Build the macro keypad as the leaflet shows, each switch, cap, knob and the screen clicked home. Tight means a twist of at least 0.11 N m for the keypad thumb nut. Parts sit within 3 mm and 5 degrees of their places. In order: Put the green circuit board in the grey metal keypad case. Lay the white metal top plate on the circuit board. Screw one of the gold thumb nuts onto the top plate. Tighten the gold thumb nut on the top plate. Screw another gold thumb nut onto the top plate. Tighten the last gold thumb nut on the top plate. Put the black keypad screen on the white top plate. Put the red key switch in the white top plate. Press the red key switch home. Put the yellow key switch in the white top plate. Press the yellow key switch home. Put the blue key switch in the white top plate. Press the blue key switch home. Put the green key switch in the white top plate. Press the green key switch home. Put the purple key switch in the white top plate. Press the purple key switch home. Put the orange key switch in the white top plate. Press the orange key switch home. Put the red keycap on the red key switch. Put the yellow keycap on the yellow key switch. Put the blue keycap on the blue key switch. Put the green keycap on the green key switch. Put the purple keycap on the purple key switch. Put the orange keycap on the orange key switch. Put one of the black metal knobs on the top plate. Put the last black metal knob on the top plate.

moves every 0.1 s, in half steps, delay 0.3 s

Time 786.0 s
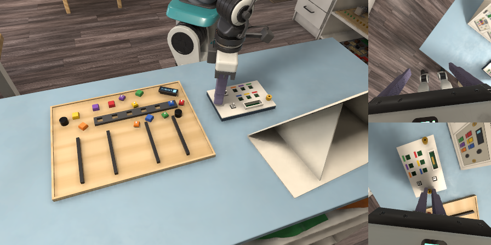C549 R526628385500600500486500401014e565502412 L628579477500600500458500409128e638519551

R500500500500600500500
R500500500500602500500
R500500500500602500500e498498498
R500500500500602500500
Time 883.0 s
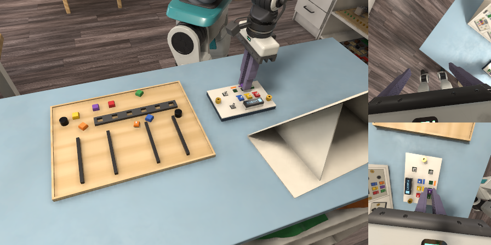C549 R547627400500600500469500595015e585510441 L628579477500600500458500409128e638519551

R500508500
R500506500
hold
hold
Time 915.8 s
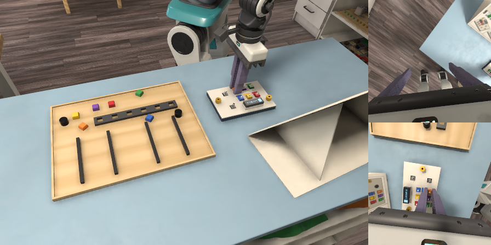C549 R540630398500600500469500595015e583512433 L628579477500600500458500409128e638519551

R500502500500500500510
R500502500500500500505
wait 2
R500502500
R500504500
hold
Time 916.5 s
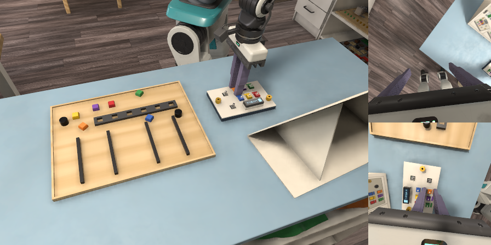C549 R540630398500600500469500595025e583512433 L628579477500600500458500409128e638519551

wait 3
R500502500
R500498500
hold
R500498500
R500498500500500500497
hold
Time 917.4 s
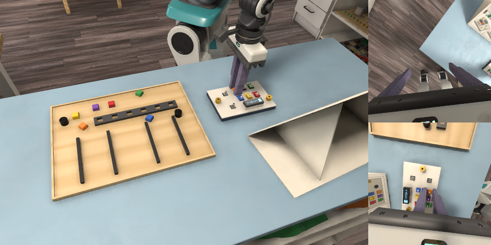C549 R540630398500600500469500595020e583512433 L628579477500600500458500409128e638519551

R500500500
hold
hold
R500500500500500500497
hold
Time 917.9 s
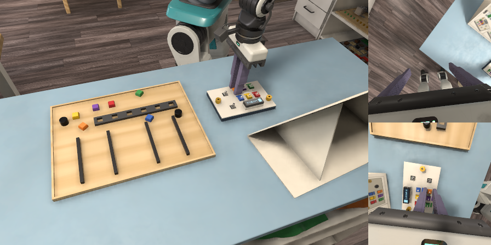C549 R540630398500600500469500595020e583512434 L628579477500600500458500409128e638519551

hold
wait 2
R500500500500500500492
R500500500500500500492
R500500500500500500493
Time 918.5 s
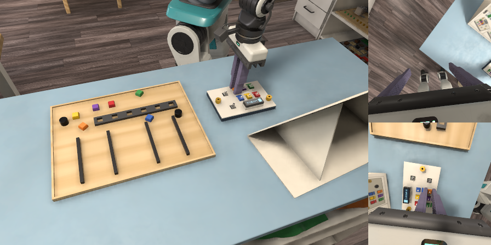C549 R540630398500600500469500595015e583512434 L628579477500600500458500409128e638519551

R500502500
R500508500
R500516500
R500522500
R500526500
R500526500
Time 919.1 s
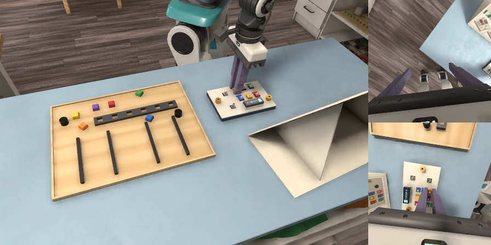C549 R540630398500600500469500595015e583512433 L628579477500600500458500409128e638519551

R500524500
R500510500
R500496500
R500492500
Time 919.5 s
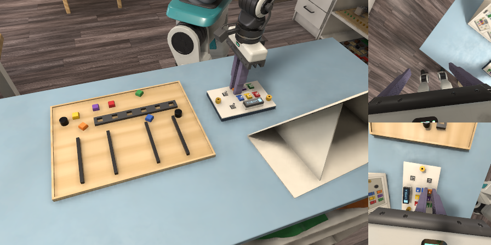C549 R540630398500600499469501595015e583513433 L628579477500600500458500409128e638519551

hold
hold
R500496500
R500502500
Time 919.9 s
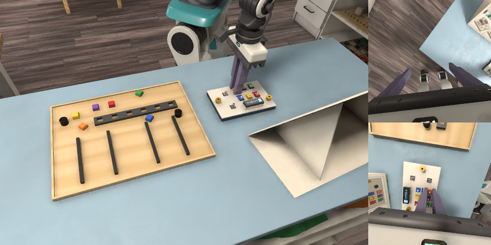C549 R540630398500600500469500595015e583512434 L628580476500600500458500409128e638519551

hold
hold
hold
R500492500
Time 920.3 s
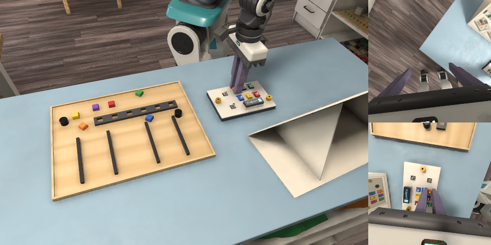C549 R540629398500600500469500595015e583512434 L628579477500600500458500409128e638519551

R500486500
R500488500
hold
hold
hold
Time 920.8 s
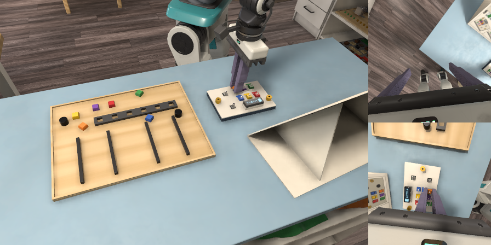C549 R540628398500600500469500595015e583511434 L628579477500600500458500409128e638519551

R500504500
R500506500
R500508500
R498510500
R498510500
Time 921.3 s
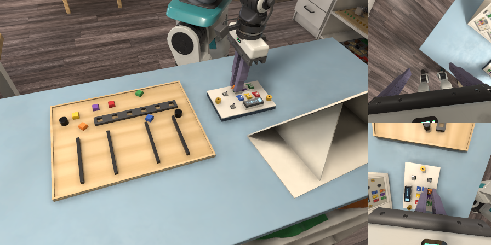C549 R540627398500600500469500595015e583510435 L628579477500600500458500409128e638519551

R500508500
R500506500
hold
hold
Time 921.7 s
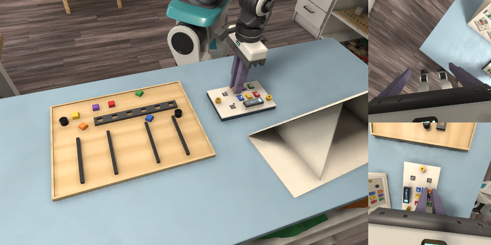C549 R540629398500600500469500595015e583512434 L628579477500600500458500409128e638519551

hold
R500502500500500500510
R500502500500500500505
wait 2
R500498500
R500484500
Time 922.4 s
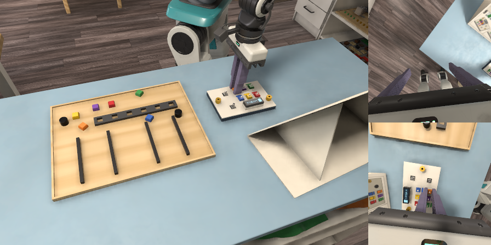C549 R540630398500600500469500595015e584512434 L628579477500600500458500409128e638519551

R500472500
R500480500
R500494500
hold
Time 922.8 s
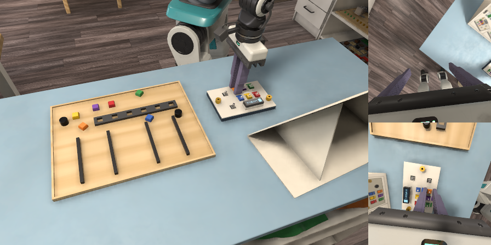C549 R540629398500600500469500595020e584511434 L628579477500600500458500409128e638519551

R500500500500500500481
hold
hold
hold
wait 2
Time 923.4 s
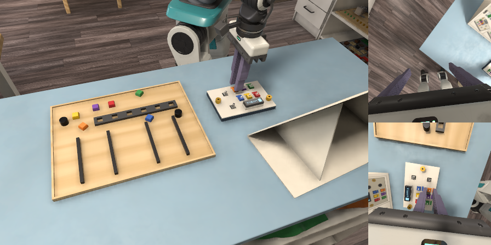C549 R540626398500600500469500595020e583509435 L628579477500600500458500409128e638519551

hold
R500504500
R500510500
R500516500
R500518500e497508488
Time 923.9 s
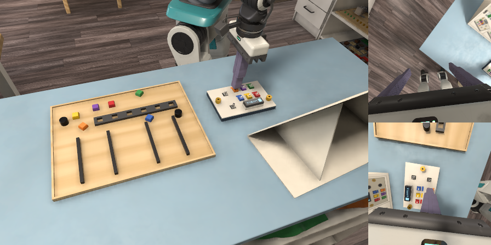C549 R540626398500600500469500595000e583509435 L628579477500600500458500409128e638519551

R500522500
R500526500
R500528500
R500524500
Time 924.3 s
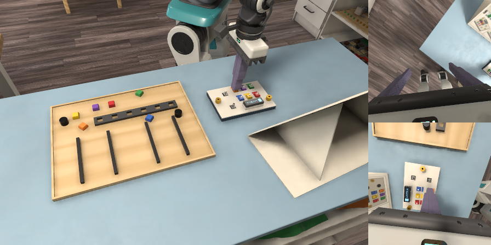C549 R540628398500600499469501595000e583510434 L628579477500600500458500409128e638519551

R500514500
R500502500
R500494500
R500490500
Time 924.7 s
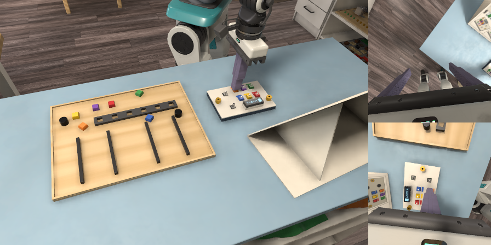C549 R540628398500600499469501595000e583510434 L628580477500600500458500409128e638519551

R500490500
R500496500500500500519
hold
hold
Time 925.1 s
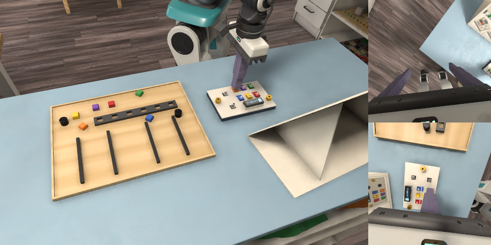C549 R540626398500600500469500595000e583509435 L628579477500600500458500409128e638519551

hold
hold
hold
hold
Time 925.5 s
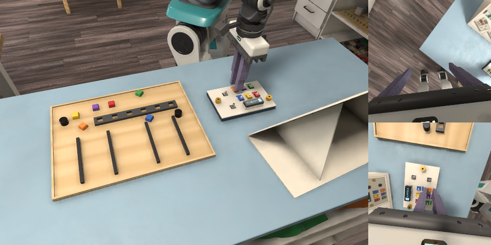C549 R540626398500600500469500595019e583509435 L628579477500600500458500409128e638519551

hold
R500512500
R500522500
R500520500
R500512500
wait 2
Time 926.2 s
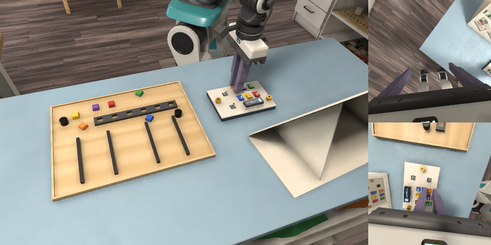C549 R540628398500600500469500595019e583511434 L628579477500600500458500409128e638519551

R500500500500500500497
R500500500500500500496
hold
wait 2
R500500500500500500497
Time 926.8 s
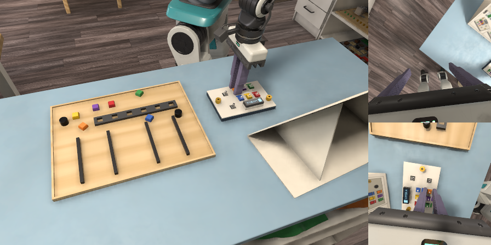C549 R540630398500600500469500595019e583512433 L628579477500600500458500409128e638519551

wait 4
R500500500500500500492
R500500500500500500492
R500500500500500500493
hold
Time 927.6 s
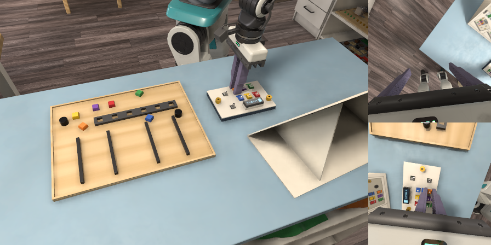C549 R540630398500600500469500595015e583512433 L628579477500600500458500409128e638519551

R500496500
R500494500
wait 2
R500506500500500500495
R500502498
hold
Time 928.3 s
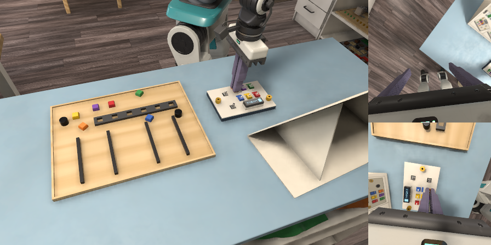C549 R540628398500600500469500595005e583511434 L628579477500600500458500409128e638519551

hold
R500502500
hold
R500500500
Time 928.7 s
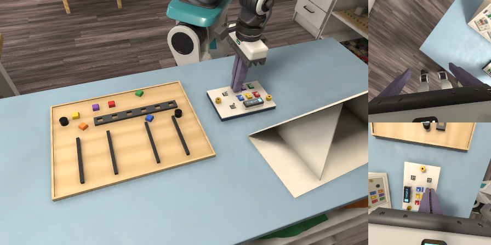C549 R540628398500600500469500595003e583511434 L628579477500600500458500409128e638519551

R500496500
R500494500
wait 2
R500496500
hold
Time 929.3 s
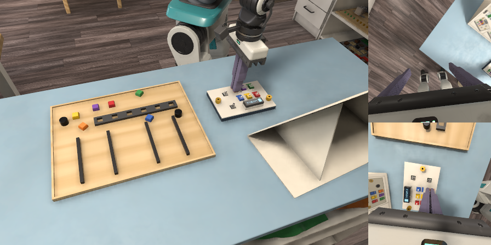C549 R540628398500600500469500595003e583511434 L628579477500600500458500409128e638519551

hold
hold
hold
R500496500500500500519
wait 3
R498492500
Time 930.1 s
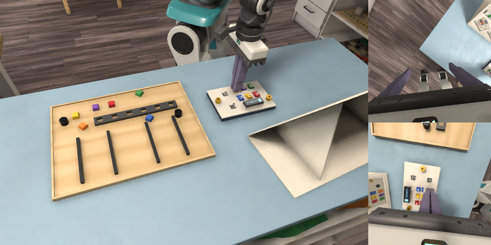C549 R540628398500600500469500595003e583511434 L628579477500600500458500409128e638519551

R496474499
R483458498500500500506
R456454494
R428462490
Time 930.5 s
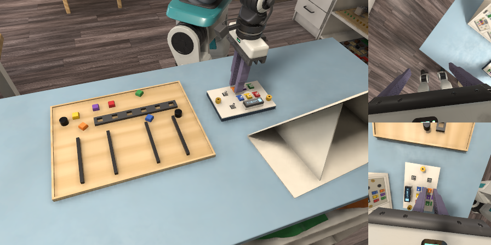C549 R540626398500600500469500595022e583510434 L628580477500600500458500409128e638519551

R410480483
R402494483e452506414
R398500484e443512412
R398500484
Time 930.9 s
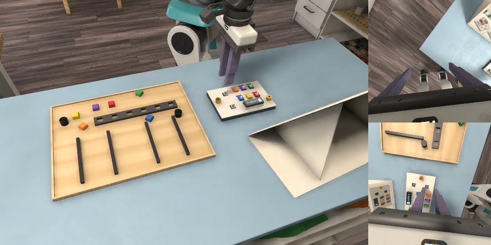C549 R528617396500600500469500595028e580505431 L628579477500600500458500409128e638519551

R398500484
R398500482
R398502482
R398504484
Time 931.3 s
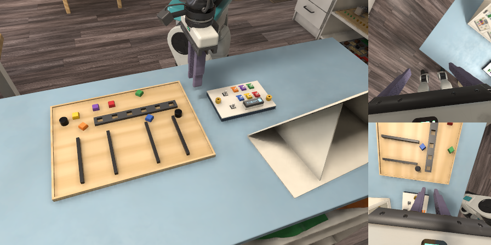C549 R506617393501600500469500595028e567507412 L628580477500600500458500409128e638519551

R400506484
R400508482498498502500
R400508484
R400508484
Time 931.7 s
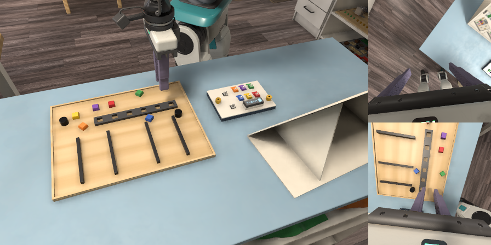C549 R483618389500600500469500595028e551513397 L628579477500600500458500409128e638519551

R402510483
R413512485
R442520490
R472522494
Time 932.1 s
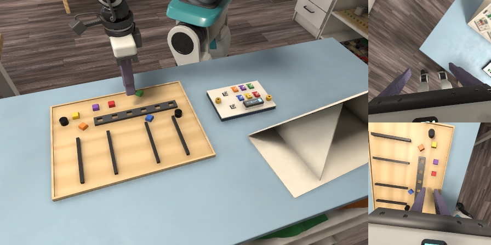C549 R461620385500600500468500595028e531519388 L628579477500600500458500409128e638519551

hold
hold
R500500500500500500500
R500502500
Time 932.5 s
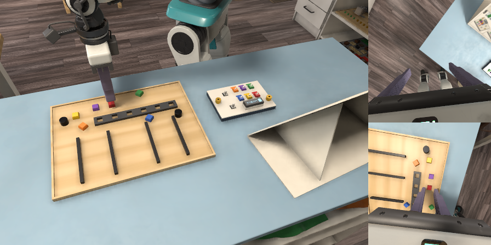C549 R450624383500600500468500595028e518523386 L628579477500600500458500409128e638519551

hold
R500506500
R500524500
R500536500
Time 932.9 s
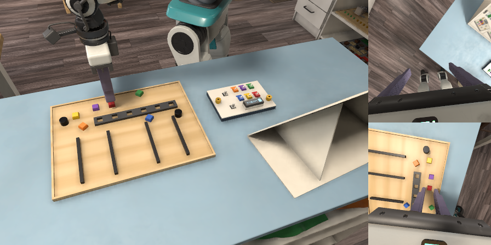C549 R450624383500600500468500595028e518523386 L628579477500600500458500409128e638519551

R500536500
R500528500
R500516500
hold
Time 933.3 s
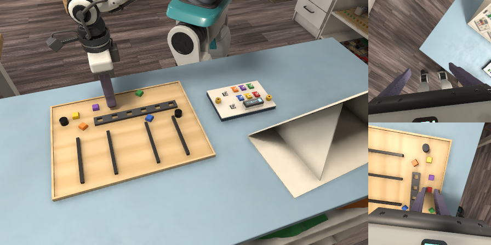C549 R450629383500600500468500595028e516524386 L628579477500600500458500409128e638519551

hold
R500500500500500500472
hold
hold
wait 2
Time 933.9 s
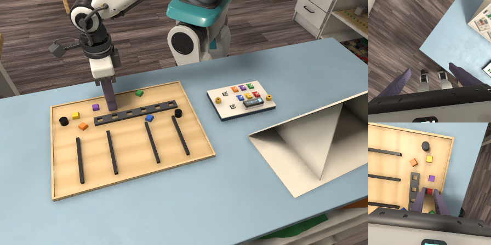C549 R450632383500600500468500595028e514525385 L628579477500600500458500409128e638519551

hold
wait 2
R502478500
R508456500
R533448503
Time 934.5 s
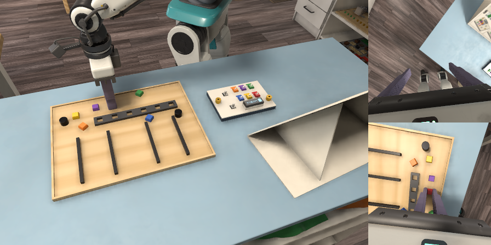C549 R450632383500600500468500595018e514525385 L628579477500600500458500409128e638519551

R561450507
R584466508
R599482511
R603490512500502500500
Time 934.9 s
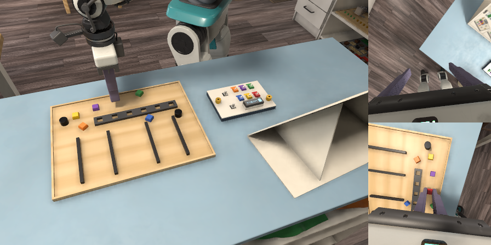C549 R455623384500600500468500595018e520522386 L628579477500600500458500409128e638519551

R603490510
R603490510
R603492510
R603494510
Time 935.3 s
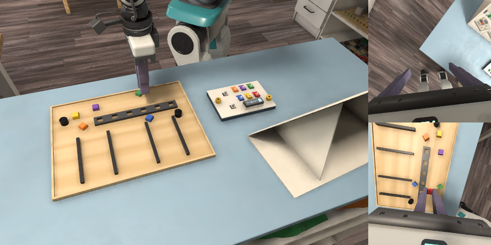C549 R477619386499600499469501595018e540515391 L628579477500600500458500409128e638519551

R603496512
R603496512
R603496510
R605498509
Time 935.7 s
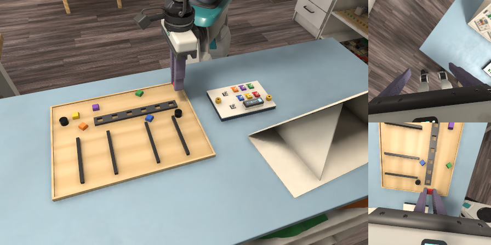C549 R499617388499600499469501595018e559510403 L628579477500600500458500409128e638519551

R603500510
R603500510
R605502509502500498500
R605502509
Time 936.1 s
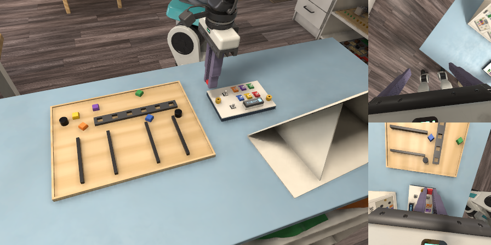C549 R522617390499600499469500595018e574506420 L628579477500600500458500409128e638519551

R599504511
R582518508
R559532505
R531540503
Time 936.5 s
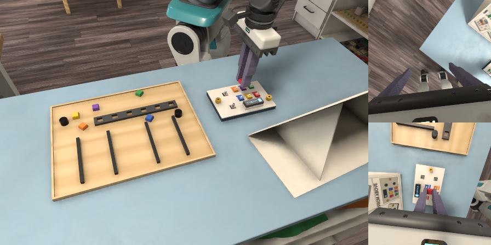C549 R545617392499600500469500595018e583505438 L628579477500600500458500409128e638519551

R511538502
R502522500
hold
R500500498
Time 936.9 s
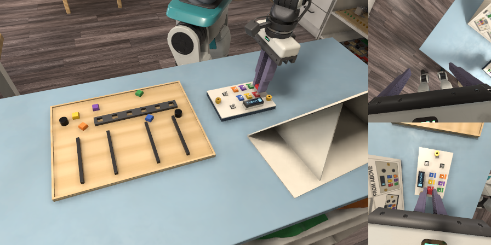C549 R556624394499600500469500595018e587510445 L628579477500600500458500409128e638519551

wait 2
R500500500
R500502500e497494495
R500504498e499498494
R500506498e502506498
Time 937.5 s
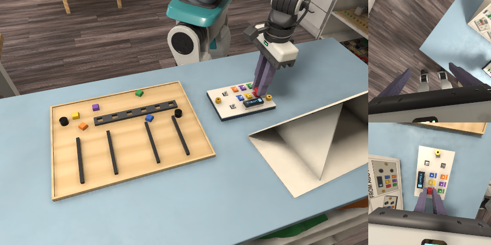C549 R556626393500600500469500595018e587512444 L628579477500600500458500409128e638519551

R500508500e499506494
R500508500
R500508500
R500508500
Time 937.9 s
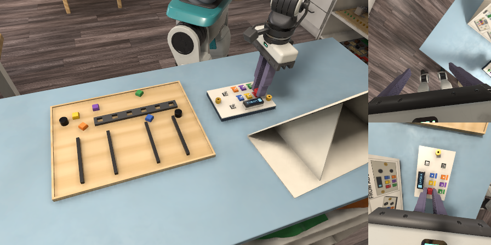C549 R556627393500600500469500595018e587512443 L628579477500600500458500409128e638519551

hold
hold
R500508500
R500514500
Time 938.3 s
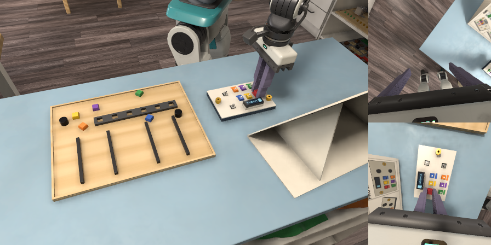C549 R556628393500600500469500595018e587512442 L628579477500600500458500409128e638519551

R500520500
R500522500
R500522498
R500520500
R500508500
R500496500
